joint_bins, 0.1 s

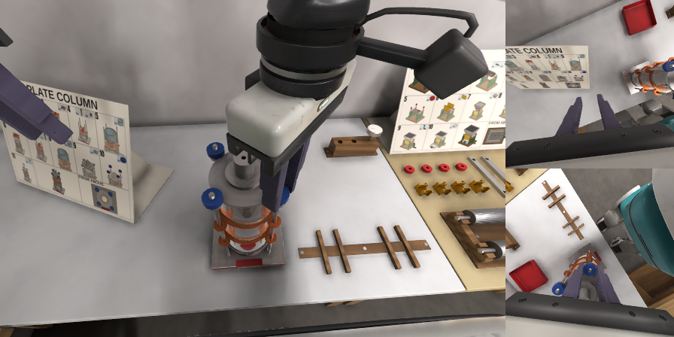R joints 108 24 -78 118 114 -99 -130, 303 -54 273, 0 0 -100, -74 68 0, 29. L joints 139 60 -113 112 115 -94 35, 403 279 318, 14 -4 -99, -25 -97 0, 37. Torso joints 380. Base. Head -4 51. Camera 145 -5 523, 63 -4 -78, -7 -100 0

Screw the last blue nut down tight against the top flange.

136 129 120 128 132 135 170 31 128 128 128 128 128 128 128 74 128 128 128 128 128 128
